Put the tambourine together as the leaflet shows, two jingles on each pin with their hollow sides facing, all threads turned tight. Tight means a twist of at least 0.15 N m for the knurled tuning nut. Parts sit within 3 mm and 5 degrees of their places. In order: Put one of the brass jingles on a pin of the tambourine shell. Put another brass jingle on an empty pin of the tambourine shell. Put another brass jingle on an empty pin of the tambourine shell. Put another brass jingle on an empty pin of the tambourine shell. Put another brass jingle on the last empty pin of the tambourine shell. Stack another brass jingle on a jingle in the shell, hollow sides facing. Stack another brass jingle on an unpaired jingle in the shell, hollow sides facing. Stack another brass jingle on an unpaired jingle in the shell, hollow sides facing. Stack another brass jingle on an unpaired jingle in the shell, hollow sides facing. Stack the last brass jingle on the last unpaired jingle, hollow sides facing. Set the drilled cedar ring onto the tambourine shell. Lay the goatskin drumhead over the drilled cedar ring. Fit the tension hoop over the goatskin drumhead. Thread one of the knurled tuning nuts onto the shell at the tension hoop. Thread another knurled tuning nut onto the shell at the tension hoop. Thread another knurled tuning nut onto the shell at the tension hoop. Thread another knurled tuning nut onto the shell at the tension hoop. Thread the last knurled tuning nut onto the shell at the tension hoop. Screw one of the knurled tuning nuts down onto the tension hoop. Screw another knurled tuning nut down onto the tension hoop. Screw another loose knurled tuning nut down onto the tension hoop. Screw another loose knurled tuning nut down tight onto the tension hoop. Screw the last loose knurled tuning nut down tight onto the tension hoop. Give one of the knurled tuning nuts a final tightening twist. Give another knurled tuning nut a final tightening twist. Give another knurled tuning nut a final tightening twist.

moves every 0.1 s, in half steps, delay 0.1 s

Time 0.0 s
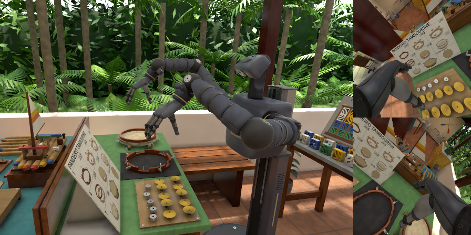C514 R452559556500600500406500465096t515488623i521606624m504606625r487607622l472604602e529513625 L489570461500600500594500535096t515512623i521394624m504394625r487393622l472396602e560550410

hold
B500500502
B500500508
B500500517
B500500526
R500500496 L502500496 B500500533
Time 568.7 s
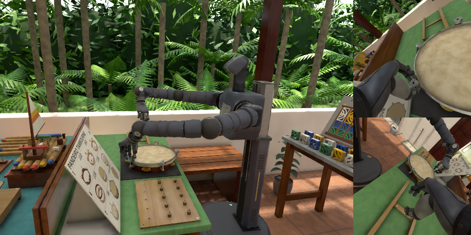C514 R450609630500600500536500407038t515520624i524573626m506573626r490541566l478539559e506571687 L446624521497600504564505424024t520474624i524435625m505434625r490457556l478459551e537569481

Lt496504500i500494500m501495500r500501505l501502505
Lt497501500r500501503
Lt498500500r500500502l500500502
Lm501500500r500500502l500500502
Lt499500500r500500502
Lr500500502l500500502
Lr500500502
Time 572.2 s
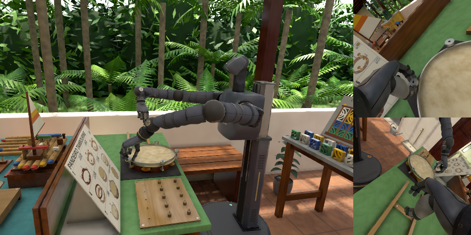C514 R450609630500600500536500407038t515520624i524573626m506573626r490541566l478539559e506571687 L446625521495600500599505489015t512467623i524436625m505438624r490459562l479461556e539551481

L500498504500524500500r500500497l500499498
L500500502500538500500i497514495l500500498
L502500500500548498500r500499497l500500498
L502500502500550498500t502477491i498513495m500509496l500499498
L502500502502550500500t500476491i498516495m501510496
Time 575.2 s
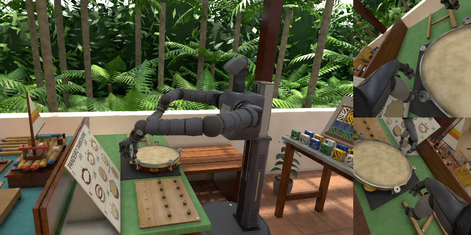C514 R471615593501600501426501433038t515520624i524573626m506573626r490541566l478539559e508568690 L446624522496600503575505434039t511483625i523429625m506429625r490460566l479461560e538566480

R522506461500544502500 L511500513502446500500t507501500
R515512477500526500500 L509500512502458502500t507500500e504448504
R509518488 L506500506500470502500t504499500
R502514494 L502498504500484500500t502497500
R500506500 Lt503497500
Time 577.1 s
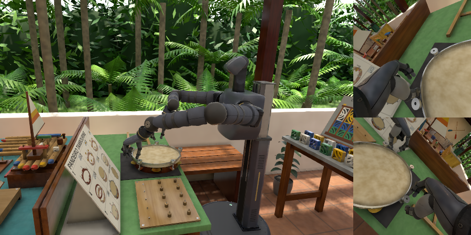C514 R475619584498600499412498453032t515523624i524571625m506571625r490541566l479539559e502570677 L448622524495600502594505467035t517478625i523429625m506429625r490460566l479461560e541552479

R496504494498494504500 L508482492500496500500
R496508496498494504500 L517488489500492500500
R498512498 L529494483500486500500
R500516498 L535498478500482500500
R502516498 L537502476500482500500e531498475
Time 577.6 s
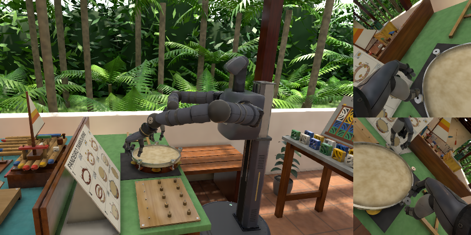C514 R474621582496600497414495449035t515522624i524571625m506571625r490541566l479539560e502572678 L452618521495600501596505473035t515478625i523429625m506429625r490460566l479461560e545549477

R502514500 L531504481500486500500e525510477
R500512500 L519506489500492500500
L508510494500496500500
R500504502 L502514498
L500518500
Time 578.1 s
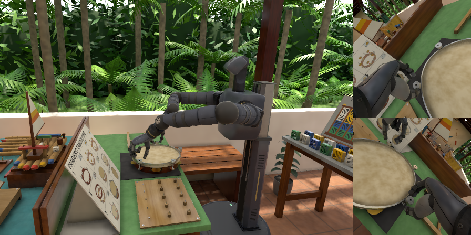C514 R474625582496600497414495449035t515522624i524571625m506571625r490541566l479539560e502574677 L458620517494600501599506484035t515478625i523429625m506429625r490460566l479461560e551550472

R500500500 L500516500
L500514500
L500512500
L500508500
hold
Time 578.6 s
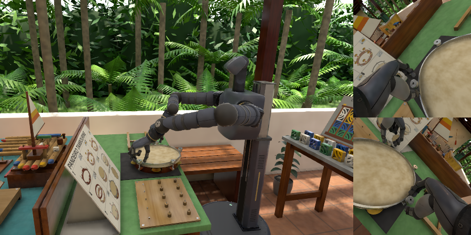C514 R474625582496600497414495449035t515522624i524571625m506571625r490541566l479539560e502574678 L458624517494600501599506484035t515478625i523429625m506429625r490460566l479461560e550552472

hold
hold
Rt500507500i500493500m500492500 L500504496t500491500i500506501m500508500
Rt500512500i500489500m500488500 L500504494t500487500i500510501m500512500
R500500498t500512500i500488500m500487500 Lt500486499i500511500m500513499
Rt500507500i500495500m500494500 L498504498t500496499i500502499m500502499
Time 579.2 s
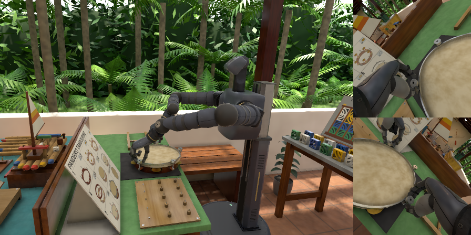C514 R474625582496600497414495449018t515529625i524563626m506562626r490541566l479539560e502574677 L458624516494600501599506484018t516470625i524437626m506437626r490460566l479461560e550552472

Rt501505498i499497499m500497498r500500499 Lt501487495i499503498m500506496r500499498l500500498
Rt502517494i498493497m500493495r500500497l500500498 Lt502476490i498508496m499510494r500500497
Rt503526489i498488495m499488493 Lt502472488i498511496m499513494l501500497
Rt503527489i498487495m499487494r500500497l501500497 Lt502473489r500500497
Rt504527489i498486495m499487494r500500497 Lt502473489i499511496m500514494r500500497l501499498
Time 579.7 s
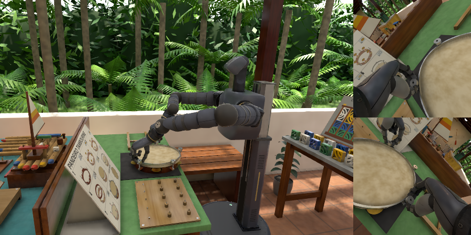C514 R474625582496600497414495449016t514531624i524562625m506561625r490541564l479539558e502574677 L458624516495600501599505484015t516468624i523438624m505437625r491460563l479461557e550552472

Rl501500497 Lr500500497l500500498
R496500498500502500500r500500497 L492502498500500500500r500500497l500500498
R494500498500504500500l500500498 L484502499500502500500
R490500498500508500500r500500497l500500498 L472502501500508500500r499499497l500499498
R486500497500510500500 L464502502500510500500
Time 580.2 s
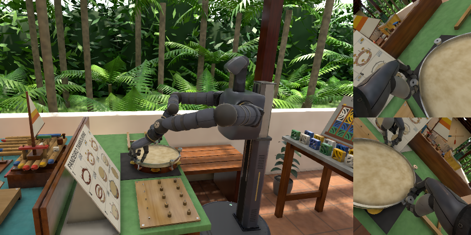C514 R474625582496600497412495452015t514531624i524562625m505561625r491540559l479539554e502574676 L456624516495600501598505481015t516468624i524439624m506437625r490460558l479460554e548553473

R484500497500512500500r499501498l500501498 L458502504500510500500
R482500495500512500500 L456502506500512500500r500499499l500499498
R484500495500512500500 L458502506500512502500e471512523
R486500495500510500500r500501499l500501499 L462502504500510502500e475510521
R490500498500508500500 L470502505500508500500r500498499
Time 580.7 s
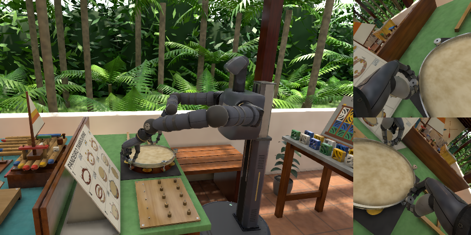C514 R470625581496600498408495461015t514531624i524562625m505561625r490541557l479541552e500575673 L445624518495600501596505471015t516468624i524439624m506437625r490459557l478459551e541556479

R492500498500506500500 L478502503500506500500
Rr500501499l500501499
hold
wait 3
R496500500
hold
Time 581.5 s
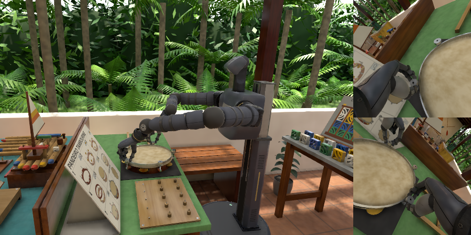C514 R469625581495600498407495464015t514531624i524562625m505561625r490542556l478542551e500575672 L443624518495600502595505469015t516468624i524439624m506437625r490457556l478459551e539557480

hold
hold
L500502500500512500500
L500502500500524500500
L498502500502534500500
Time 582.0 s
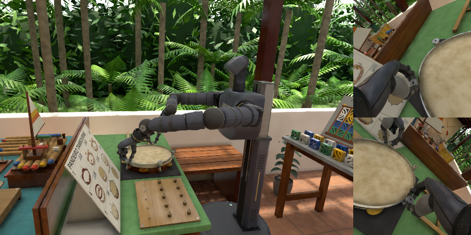C514 R469625581495600498407495464015t514531624i524562625m505560625r490542556l478542551e500575672 L443624518495600502593505463015t516468624i524439624m506437625r490457556l478459551e539558480

L498502500500542500500
L500502500500546500500t499473489
L500502502500546500500
L500500502500542500500t495474489i498512496m500511495
L500500502500538500500
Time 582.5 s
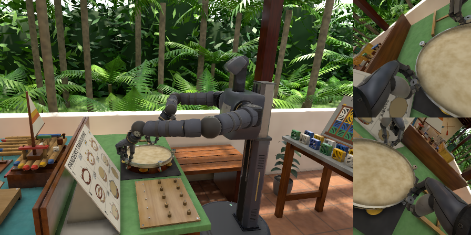C514 R469625581496600498407495464015t514531624i524562625m505560625r490542556l478542551e500575672 L442625518497600504572505431014t522467624i524438624m505440624r490457556l478459551e537568481

L502500504500532500500t491474490i498513496
L502500502500524500500
L500500502500514500500t489475490
Rt505528489i497486495m500489495
Lt487476489
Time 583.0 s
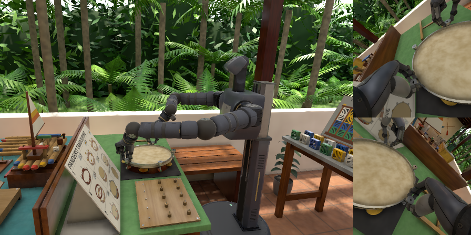C514 R469625581496600498407495464015t514531624i524562625m505560625r490542556l478542551e500575672 L442624518497600505556506418012t524466624i523438625m505440624r490457556l478459551e533572486

hold
R498500500500502500500 Lt485476489
R498500500500512500500
R498500500500524500500 Lt484476488
R498500500500536500500
R498500502500542500500
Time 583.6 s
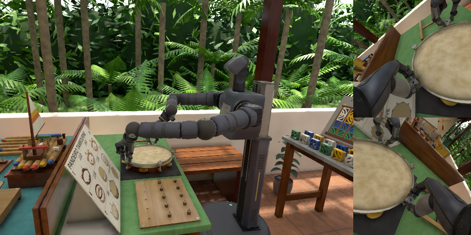C514 R469625580496600498403495475015t513531624i523561625m506561625r490542556l478542551e500575670 L442624518497600505557506418013t523466623i523438625m505439624r490457556l478459551e533572487

R498500502500546500500
R498500502502548500500t510527489m500487494e492500456
R498500502502544500500
R500500504502538502500t514527489m499485493
R500500504500532500500t516528489i499489495
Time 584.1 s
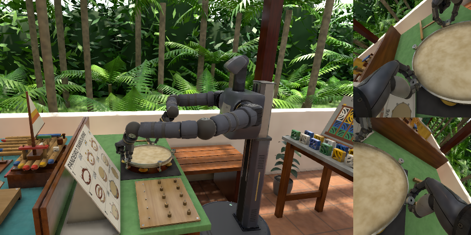C514 R468625580495600500401495514015t508531623i523560625m508563626r490542556l478542551e498576659 L442624518497600505557506418013t522466623i523438625m505439624r490457556l478459551e533571487

R500500504500524500500
R500500506502514500500
hold
hold
R498500504500502500500
R500500500500500500500
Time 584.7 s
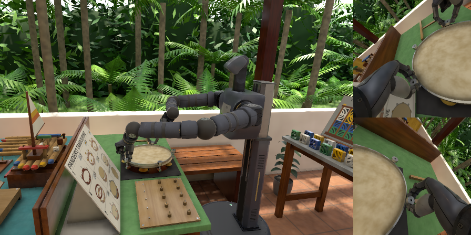C514 R469625580495600501404495528015t514531624i525559624m507563626r490542556l478542551e497577654 L442624518497600505557506418013t522466623i523438625m505439624r490457556l478459551e533571486

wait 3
Rt509524491i497491497m499486494 Lt487480492i499511496m501510496
Rt504510497i499496499m499494498 Lt495492498i500505499m501504499
Rt500499500i500501500m500501500 Lt500501500i500499500m500499500
Rt500498500i500502500m500502500 Lt500502500i499498500m500498500
R500500502t501497500i500503500m500503500 Lt499503500i499497500m500497500
Rt501497500i500504500m500504500 Lt498504500i499496500m500496500
Rt501492500i500510500m500507499r500500503l500498503 Lt496510501i500492500m500492500r500502504l500500502
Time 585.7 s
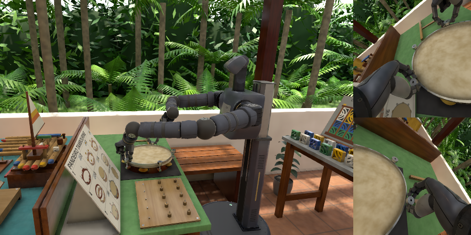C514 R469625580495600501404495528021t513528624i525562624m507565626r490542556l478542551e497577654 L442625518497600505556505417018t523468623i524435625m504436625r490457556l478459551e533571487

Rt501494500r500499504 Lt494509501i500492500m501492500l500501503
Ri499506501r500497504l501498506 Li500496500m502495500r500502507l501502506
Rr500499505l501500504 Lt496503500
Rt500500501r500499504l500500502 Lm501500500r500500504l500500503
Rr500500504l500500502 Lr500500502l500500502
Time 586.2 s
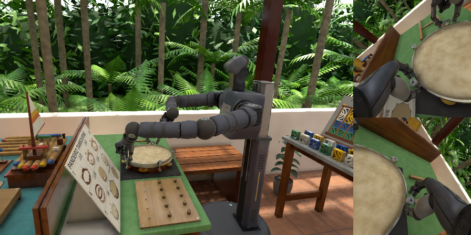C514 R469625581495600501404495528036t515521624i524572625m507572625r490540561l479540556e497577654 L442625518497600505556505417036t517478624i523427625m506427625r490460563l479461557e532571487

Lt499500500r500500502l500500502
Rr500500502
Rl500500501
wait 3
Rl501499501
R502500500500502500500 L502500502
hold
hold
